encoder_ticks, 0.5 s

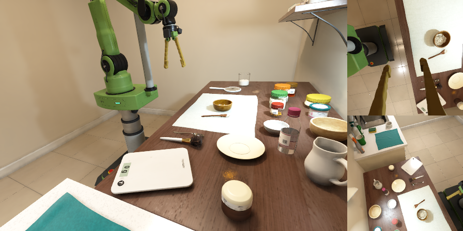R joints -85 -4 124 -1 87 85, 84 457 244, 0 4 -100, -1 100 4, 86. Torso joints 182. Camera 900 858 357, -81 -43 -40, -43 90 -10
1077,2002,3459,2042,3043,3015,86,182

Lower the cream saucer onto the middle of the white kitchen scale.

1260,1955,3525,2132,2863,2774,26,182
